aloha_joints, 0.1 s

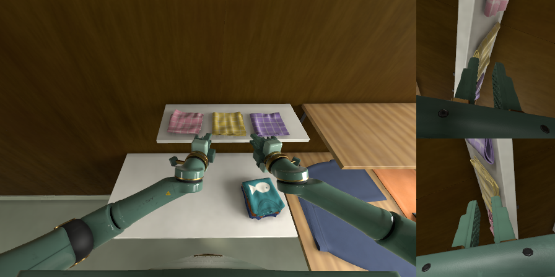R joints 21 44 -53 113 -13 -46 -1, 501 -169 1198, 93 27 -27, -28 -1 -96, 16. L joints 26 16 -61 101 -15 -62 -4, 505 0 1195, 93 -25 -27, 28 -1 96, 19. Torso joints 620. Base. Head 0 48. Camera 92 0 1657, 67 0 -74, 0 -100 0
[0.449, 0.274, -1.061, 1.761, -0.267, -1.086, -0.078, 0.17, 0.362, 0.775, -0.931, 1.978, -0.221, -0.803, -0.024, 0.15, 0.620, 0.000, 0.000, 0.000, 0.002, 0.836]

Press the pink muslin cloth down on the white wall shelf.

[0.447, 0.274, -1.061, 1.761, -0.269, -1.087, -0.078, 0.17, 0.360, 0.774, -0.930, 1.977, -0.224, -0.802, -0.023, 0.15, 0.620, 0.000, 0.000, 0.000, 0.001, 0.836]
